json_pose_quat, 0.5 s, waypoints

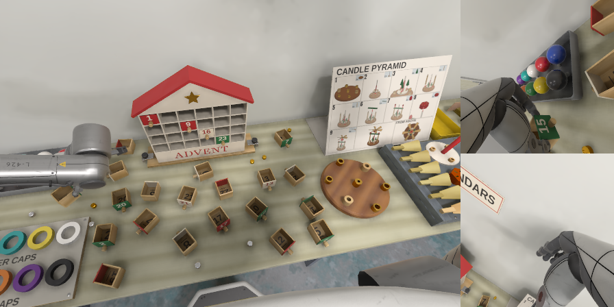R 579 -325 581, 0 0 -100, 100 0 0, 104, tips 9 -10 133, 25 112 135, 7 113 135, -11 113 131. L 522 386 79, -38 40 -84, -73 -69 0, 25, tips 14 -21 134, 16 -77 135, 7 -48 68, -11 -46 60. Base. Camera 129 -14 659, 59 -11 -80, -18 -98 0
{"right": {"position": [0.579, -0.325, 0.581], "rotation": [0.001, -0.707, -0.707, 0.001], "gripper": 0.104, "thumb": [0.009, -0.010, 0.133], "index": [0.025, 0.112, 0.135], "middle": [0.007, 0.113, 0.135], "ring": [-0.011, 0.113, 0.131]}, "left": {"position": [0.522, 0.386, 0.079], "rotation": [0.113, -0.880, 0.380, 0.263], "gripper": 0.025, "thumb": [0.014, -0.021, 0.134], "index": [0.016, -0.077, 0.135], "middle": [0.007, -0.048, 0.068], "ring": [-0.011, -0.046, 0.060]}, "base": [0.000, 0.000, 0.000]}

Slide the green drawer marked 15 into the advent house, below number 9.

{"right": {"rotation": [0.002, -0.707, -0.707, 0.000]}, "left": {"position": [0.522, 0.283, 0.107], "rotation": [0.169, -0.748, 0.607, 0.210], "gripper": 0.010, "thumb": [0.014, -0.036, 0.131], "index": [0.018, -0.063, 0.132], "ring": [-0.011, -0.045, 0.061]}}
